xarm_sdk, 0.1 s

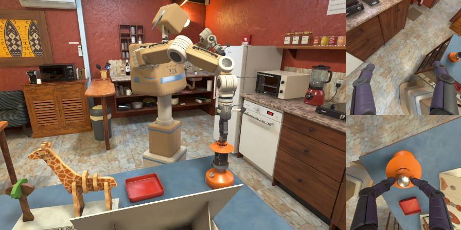R 505 -399 234, 0 1 -100, 40 -92 -1, 35, tips 0 -26 146, 0 25 147. L 364 330 472, 65 -20 -73, -10 -98 18, 126, tips 0 75 146, 0 -74 147. Base. Camera 679 -1240 614, -42 85 -32, 90 44 0
right.set_servo_cartesian([504.9, -399.1, 233.7, -179.7, 0.0, 23.5])
right.set_gripper_position(233)
right.move_thumb(0.0, -26.0, 145.8)
right.move_index(0.0, 25.2, 146.6)
left.set_servo_cartesian([363.9, 330.1, 472.3, 166.0, -40.9, 3.5])
left.set_gripper_position(850)
left.move_thumb(0.0, 74.6, 146.0)
left.move_index(0.0, -74.1, 146.5)
base.move(0.0, 0.0, 0.0)

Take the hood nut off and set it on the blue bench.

right.set_servo_cartesian([504.7, -398.4, 234.5, -179.7, 0.0, 15.0])
right.set_gripper_position(240)
right.move_thumb(0.0, -26.4, 145.8)
right.move_index(0.0, 26.3, 146.6)
left.set_servo_cartesian([363.7, 330.1, 472.4, 166.0, -40.9, 3.5])
